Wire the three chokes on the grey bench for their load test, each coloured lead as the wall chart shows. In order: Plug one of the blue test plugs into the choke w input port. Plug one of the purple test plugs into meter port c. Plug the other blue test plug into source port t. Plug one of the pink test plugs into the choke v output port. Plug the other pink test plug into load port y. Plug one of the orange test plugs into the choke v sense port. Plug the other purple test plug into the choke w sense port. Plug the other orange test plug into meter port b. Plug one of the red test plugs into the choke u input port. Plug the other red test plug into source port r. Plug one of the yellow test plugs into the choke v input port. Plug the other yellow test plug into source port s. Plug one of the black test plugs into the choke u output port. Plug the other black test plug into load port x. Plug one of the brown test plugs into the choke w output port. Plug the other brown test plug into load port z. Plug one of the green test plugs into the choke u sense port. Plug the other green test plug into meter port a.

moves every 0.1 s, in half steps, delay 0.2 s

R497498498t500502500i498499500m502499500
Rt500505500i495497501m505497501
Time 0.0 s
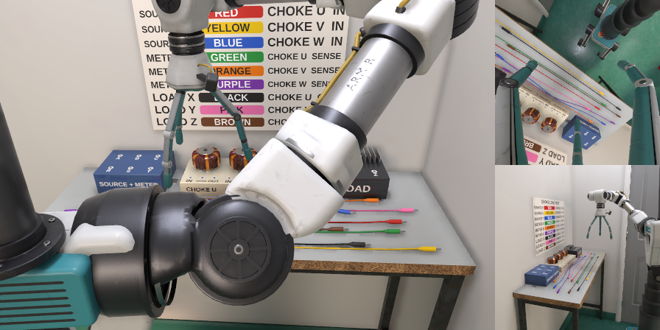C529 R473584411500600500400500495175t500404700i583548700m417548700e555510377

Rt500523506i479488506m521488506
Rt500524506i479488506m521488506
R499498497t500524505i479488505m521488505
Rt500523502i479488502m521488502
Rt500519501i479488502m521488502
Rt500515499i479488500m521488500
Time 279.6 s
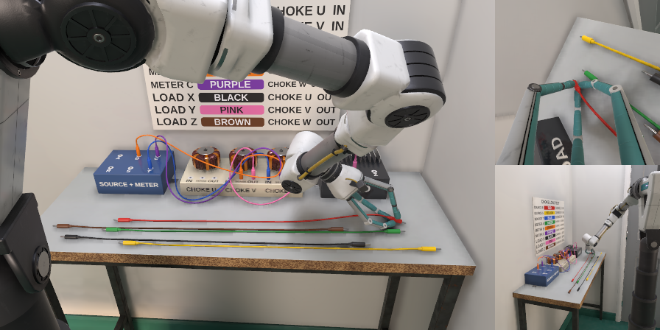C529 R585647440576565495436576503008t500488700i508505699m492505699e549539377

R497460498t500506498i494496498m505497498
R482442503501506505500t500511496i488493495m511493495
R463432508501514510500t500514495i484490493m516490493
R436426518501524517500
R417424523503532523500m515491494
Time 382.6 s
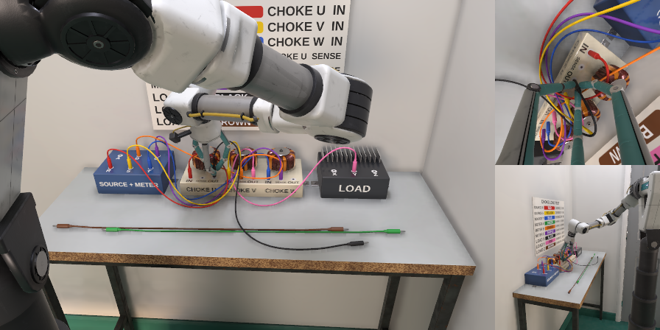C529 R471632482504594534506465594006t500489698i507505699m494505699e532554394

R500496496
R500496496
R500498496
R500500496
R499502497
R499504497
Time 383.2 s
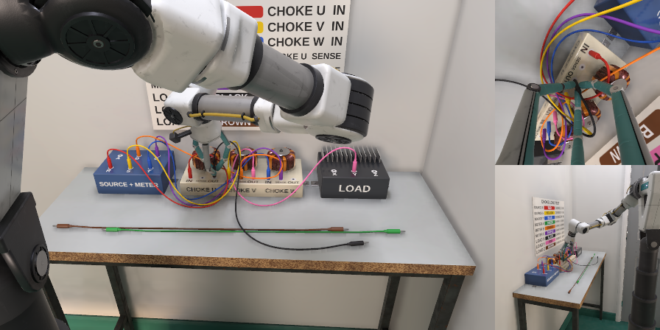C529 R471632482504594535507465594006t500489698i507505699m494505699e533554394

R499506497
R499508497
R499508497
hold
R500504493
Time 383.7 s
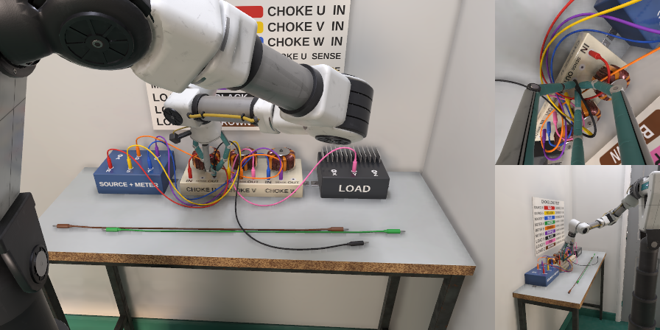C529 R471633482504594535507465593006t500489698i507505699m494505699e533554394

R499504495
hold
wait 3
R499502495
R496500491
hold
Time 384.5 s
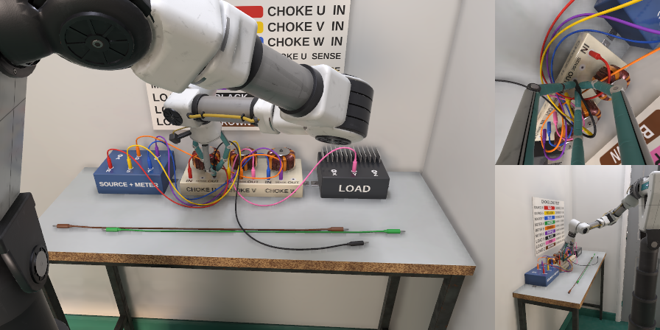C529 R471633482504594535507465593006t500489698i507505699m494505699e533554393

R496498491
R495498492
R496500495
hold
R498504496
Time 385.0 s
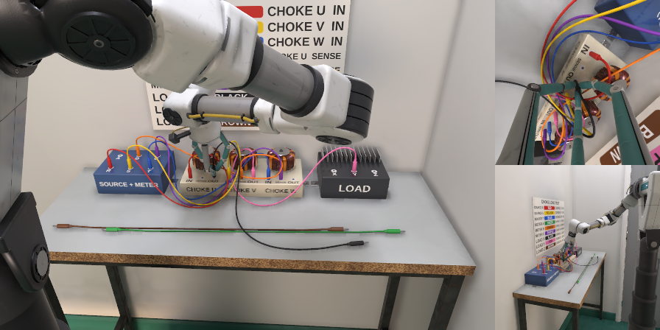C529 R470632482504594535507465593006t500489698i507505699m494505699e533554393

hold
R498506496
R497504493
R492502493
R491500495
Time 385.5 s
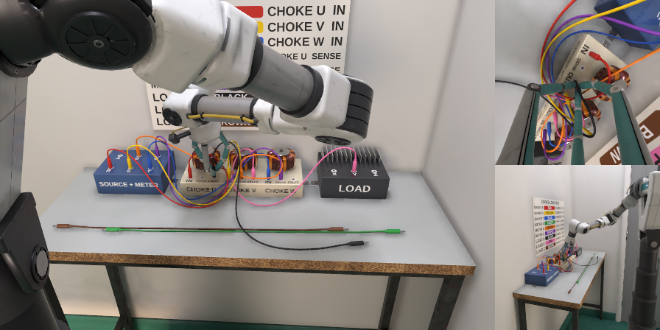C529 R470633482504594535507465593006t500490698i507505699m494505699e532554394

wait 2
R496498495
R496500495
R498502496
hold
R498504496
R495504497
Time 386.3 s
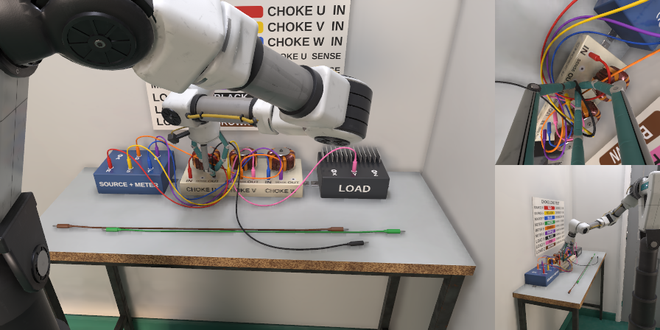C529 R470632482504594535507465593006t500489698i507505699m494505699e532555394

R494502499
R493500500
R494500499
R496498500
R495498501
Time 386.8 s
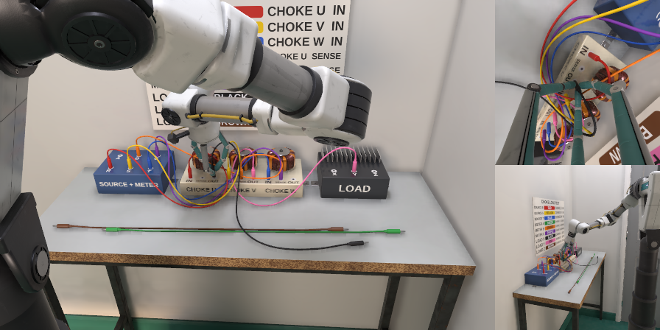C529 R470633482504594535507465593006t500489698i507505699m494505699e532555394

R496498502
R496496502
R497496501
R497498498
R497500498
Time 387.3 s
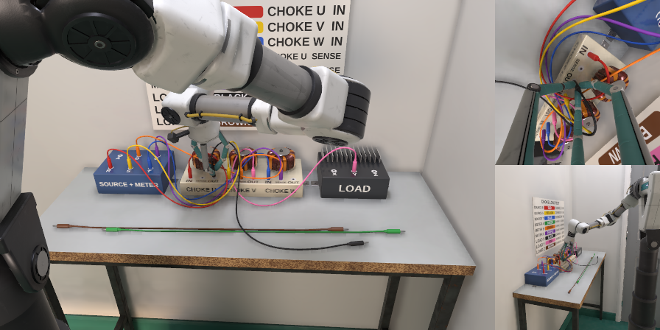C529 R470632482504594534507466594006t500489698i507505699m494505699e531555394

hold
R497502498
R498504499
R497502501
R499502502
R501500503
R502498504
R502498501
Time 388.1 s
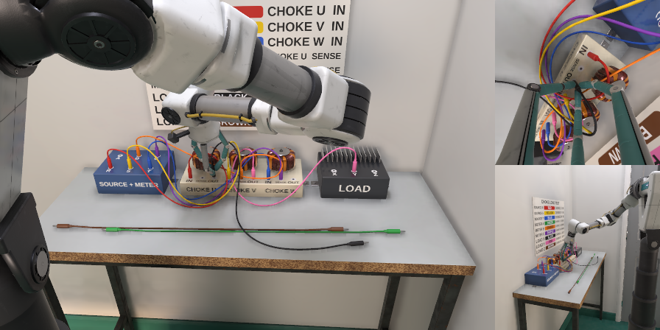C529 R470633483504594534506465594006t500489698i507505699m494505699e532555394

R502496501
hold
R501500498
hold
R498502499
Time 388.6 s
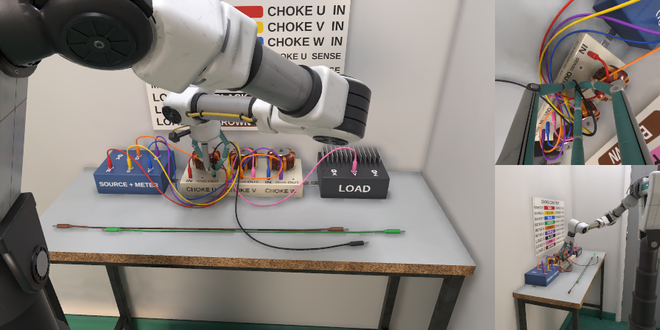C529 R470632483504594534506466594006t500489698i507505699m494505699e532555394

R498502499
R500504500
R503502499
R504500500
R505498499
